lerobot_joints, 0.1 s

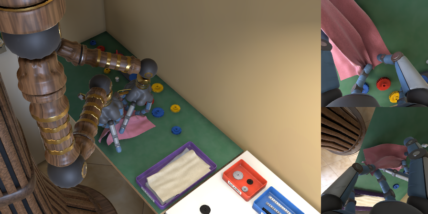R joints -77 -13 18 97 3 -75 63, 322 79 898, 11 13 -99, 99 -7 10, 0, tips 0 -9 177, 115 0 177, -1 10 178, -124 0 174. L joints 35 7 -54 66 2 -83 -25, 465 191 804, -20 13 -97, -71 66 24, 28, tips 0 24 179, 146 0 157, 0 -23 179, -145 0 158. Torso joints 723. Base. Camera 21 -1018 2297, 29 59 -75, 91 -41 3
{"right_j1.pos": -77.0, "right_j2.pos": -13.3, "right_j3.pos": 18.0, "right_j4.pos": 97.4, "right_j5.pos": 2.6, "right_j6.pos": -75.0, "right_j7.pos": 62.9, "right_grip.pos": 0, "right_thumb_x.pos": 0.0, "right_thumb_y.pos": -9.0, "right_thumb_z.pos": 177.3, "right_index_x.pos": 115.3, "right_index_y.pos": -0.1, "right_index_z.pos": 177.1, "right_middle_x.pos": -0.8, "right_middle_y.pos": 10.4, "right_middle_z.pos": 177.5, "right_ring_x.pos": -123.8, "right_ring_y.pos": 0.0, "right_ring_z.pos": 174.3, "left_j1.pos": 34.7, "left_j2.pos": 6.6, "left_j3.pos": -53.6, "left_j4.pos": 66.0, "left_j5.pos": 1.6, "left_j6.pos": -83.4, "left_j7.pos": -24.6, "left_grip.pos": 14, "left_thumb_x.pos": 0.0, "left_thumb_y.pos": 23.8, "left_thumb_z.pos": 179.2, "left_index_x.pos": 146.2, "left_index_y.pos": 0.0, "left_index_z.pos": 157.2, "left_middle_x.pos": 0.4, "left_middle_y.pos": -23.4, "left_middle_z.pos": 178.9, "left_ring_x.pos": -145.5, "left_ring_y.pos": 0.1, "left_ring_z.pos": 158.0, "t1.pos": 722.9, "forward.pos": 0.0, "left.pos": 0.0, "turn_left.pos": 0.0}

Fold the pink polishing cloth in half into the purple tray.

{"right_j1.pos": -77.2, "right_j2.pos": -13.6, "right_j3.pos": 17.7, "right_j4.pos": 98.0, "right_j5.pos": 2.2, "right_j6.pos": -75.3, "right_j7.pos": 63.0, "right_grip.pos": 0, "right_thumb_x.pos": 0.0, "right_thumb_y.pos": 0.3, "right_thumb_z.pos": 172.0, "right_index_x.pos": 115.4, "right_index_y.pos": -0.1, "right_index_z.pos": 177.3, "right_middle_x.pos": 0.2, "right_middle_y.pos": -4.5, "right_middle_z.pos": 168.2, "right_ring_x.pos": -128.9, "right_ring_y.pos": 0.0, "right_ring_z.pos": 170.2, "left_j1.pos": 34.6, "left_j2.pos": 6.7, "left_j3.pos": -53.7, "left_j4.pos": 65.7, "left_j5.pos": 1.7, "left_j6.pos": -83.3, "left_j7.pos": -24.4, "left_grip.pos": 17, "left_thumb_x.pos": 0.0, "left_thumb_y.pos": 24.1, "left_thumb_z.pos": 179.1, "left_index_x.pos": 145.6, "left_index_y.pos": 0.0, "left_index_z.pos": 157.2, "left_middle_x.pos": -0.3, "left_middle_y.pos": -29.0, "left_middle_z.pos": 181.1, "left_ring_x.pos": -145.8, "left_ring_y.pos": 0.1, "left_ring_z.pos": 157.7, "t1.pos": 722.8, "forward.pos": 0.0, "left.pos": 0.0, "turn_left.pos": 0.0}
